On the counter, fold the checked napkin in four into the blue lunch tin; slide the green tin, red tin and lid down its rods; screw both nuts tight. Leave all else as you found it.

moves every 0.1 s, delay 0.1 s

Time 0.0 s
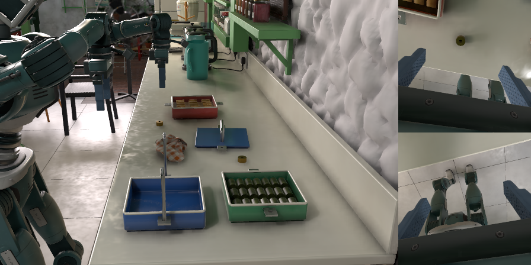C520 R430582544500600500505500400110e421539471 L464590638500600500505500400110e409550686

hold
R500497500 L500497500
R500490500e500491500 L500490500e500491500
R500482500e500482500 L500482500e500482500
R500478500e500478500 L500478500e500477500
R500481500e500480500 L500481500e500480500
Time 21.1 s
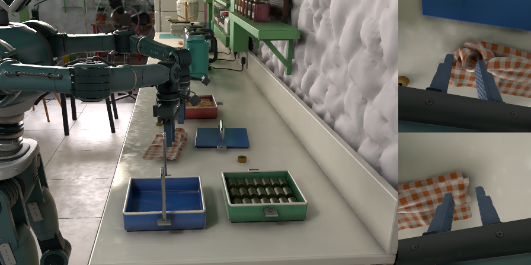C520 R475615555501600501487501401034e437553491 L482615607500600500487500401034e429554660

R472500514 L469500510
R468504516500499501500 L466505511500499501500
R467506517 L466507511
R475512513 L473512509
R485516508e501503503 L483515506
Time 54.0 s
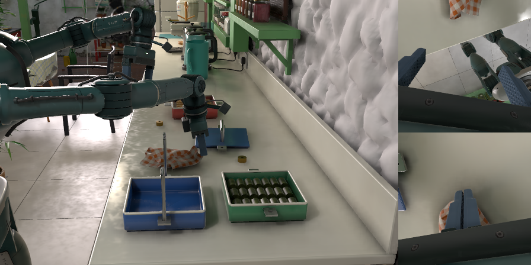C520 R501621548515598513506512401001e450560479 L450580571489597478458475413109e395543622

L505535491506496498460
L506545489508496497460e508508496
L506545488508496497460
L505545488508495496460
R500500500 L506545488508495496460
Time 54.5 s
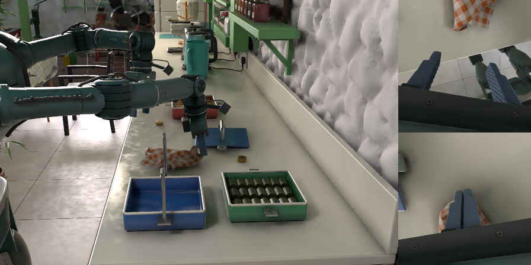C520 R501621548515598513506512401001e450560479 L452599565494599489464487408064e398547621

L506544489508495496464
L505541489507495497500
L503526493504497498500
L501509497
L500501500
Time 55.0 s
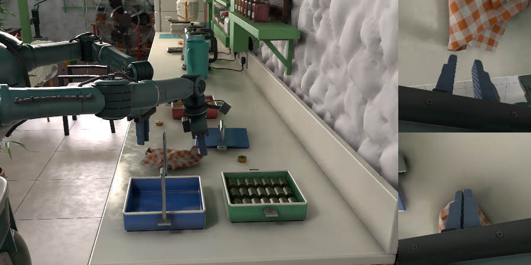C520 R501621548515598513506512401001e450560479 L455617561499600500471500404024e405554616

hold
L500502500
L501510500
L501520499
L500524499
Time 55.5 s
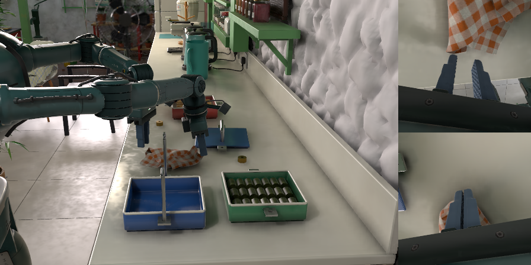C520 R501621548515598513506512401001e450560479 L455620561499600500470499404024e405555616

L500522499
L500517500
L500513500
hold
L500502500
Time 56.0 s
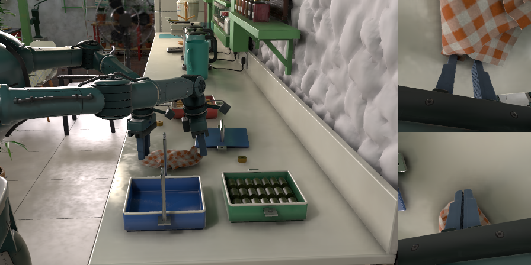C520 R501621548515598513506512401001e450560479 L455630560499600500471499404024e406560615

L500501500500500500476
hold
hold
hold
hold
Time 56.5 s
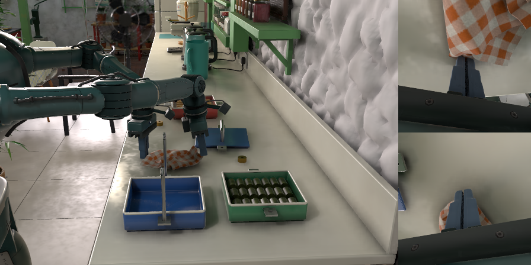C520 R501621548515598513506512401001e450560479 L455630560500600500471500404000e406560615

hold
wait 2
L498493500500500500540
L497484500500500500540
L496475500500500500540
L495471500500500500540e496482503
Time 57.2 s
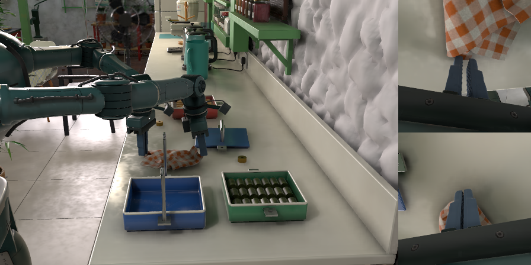C520 R501621548515598513506512401001e450560479 L454625560500600500470500404013e406559615

L495469499500500500533e497482503
L496470499
L497481500
hold
hold
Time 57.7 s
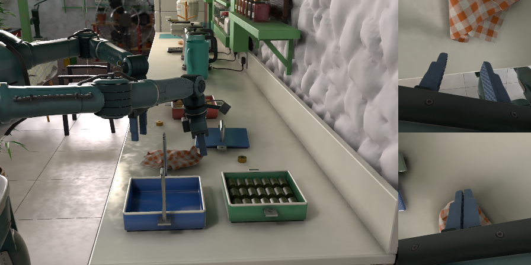C520 R501621548515598513506512401001e450560479 L452613560500600500470500404050e404551617

hold
L504511502500495500474
L508522504500491500500
L510527505500490501500
L509526504500491500500
